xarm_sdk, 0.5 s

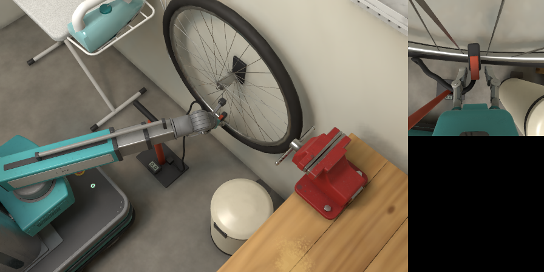R 739 -277 467, 60 7 -80, 13 -99 0, 31. Camera 144 -825 1880, 32 34 -89, 72 -70 -1
arm.set_servo_cartesian([739.5, -277.2, 466.7, 179.8, -36.9, 7.5])
arm.set_gripper_position(379)

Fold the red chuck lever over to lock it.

arm.set_servo_cartesian([727.8, -278.3, 471.9, 180.4, -39.4, 7.1])
